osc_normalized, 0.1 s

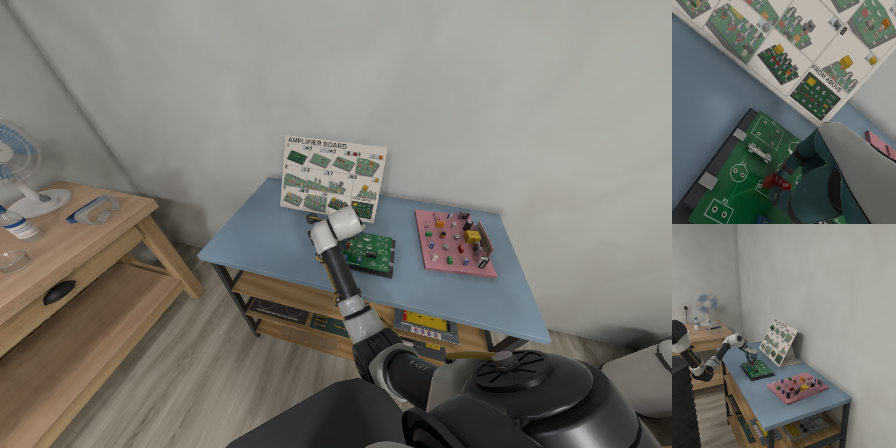R 536 -306 54, 0 0 -100, 76 -65 0, 0, tips 15 37 124, 16 58 125, 7 45 62, -10 43 56, -22 42 51. Base. Head -26 41. Camera 84 -40 636, 65 -33 -68, -44 -90 1

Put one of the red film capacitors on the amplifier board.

[-0.003, 0.001, -0.006, -0.011, -0.023, 0.041, 1.00, 0.000, 0.000, 0.000, 0.000, 0.000, 0.000, 0.000, 0.000, 0.000, 0.000, 0.000, 0.000, 0.000, 0.000, 0.000, 0.000, 0.000, 0.000, 0.000, 0.000]
